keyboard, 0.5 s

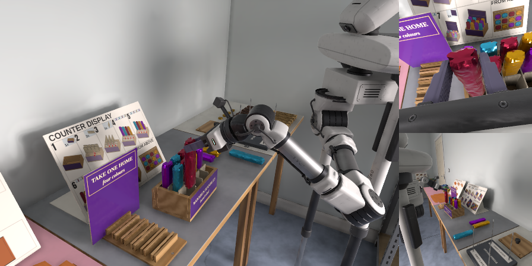R -9 375 760, -76 53 38, 45 0 89, 39. Base. Camera 633, 1 40 91, 100 -3 0

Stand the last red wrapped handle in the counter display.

> a8 f15 w4 k1 l1 x4
